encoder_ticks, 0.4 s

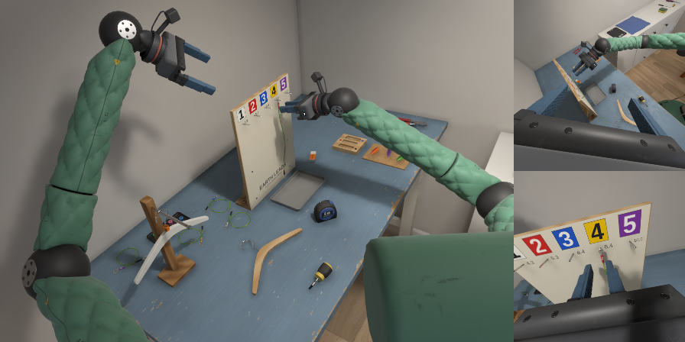R joints 63 41 -43 96 -120 44 10, 998 -205 328, 81 53 -26, 55 -83 0, 24. L joints 91 28 -46 82 -71 89 -49, 841 56 566, 5 -77 -63, -93 20 -32, 110. Torso joints 579. Base. Camera -14 202 891, 78 -21 -60, -35 -93 -13
2770,2519,1553,3137,679,2545,2156,24,3082,2370,1528,2978,1244,3062,1490,110,579,0,0,2048

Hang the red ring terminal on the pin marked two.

2782,2493,1546,3096,675,2538,2141,18,3082,2370,1528,2979,1244,3062,1491,110,579,0,0,2048
